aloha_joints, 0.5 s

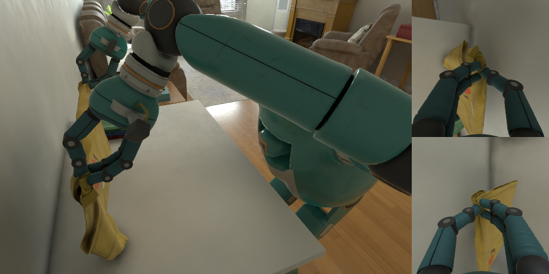R joints 146 68 -83 88 -91 84 51, 641 -181 318, 61 0 -79, -79 -1 -61, 0, tips 0 -7 145, 12 6 146, -12 7 146. L joints 147 69 -86 88 -90 83 50, 642 195 317, 61 1 -79, 79 -1 61, 0, tips 0 9 146, 12 -6 147, -12 -5 146. Torso joints 368. Base. Camera 582 508 555, -31 -77 -56, -93 37 0
[2.574, 1.213, -1.504, 1.530, -1.569, 1.441, 0.875, 0.00, 0.000, 0.009, 0.146, 0.012, -0.006, 0.147, -0.012, -0.005, 0.146, 2.547, 1.182, -1.453, 1.527, -1.594, 1.468, 0.895, 0.00, 0.000, -0.007, 0.145, 0.012, 0.006, 0.146, -0.012, 0.007, 0.146, 0.368, 0.000, 0.000, 0.000]

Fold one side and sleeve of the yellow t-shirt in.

[2.594, 1.267, -1.530, 1.652, -1.511, 1.465, 0.941, 0.00, 0.000, -0.016, 0.132, 0.012, 0.013, 0.137, -0.012, 0.012, 0.138, 2.539, 1.233, -1.443, 1.652, -1.549, 1.511, 0.963, 0.00, 0.000, 0.014, 0.133, 0.012, -0.010, 0.138, -0.012, -0.010, 0.138, 0.367, 0.000, 0.000, 0.000]
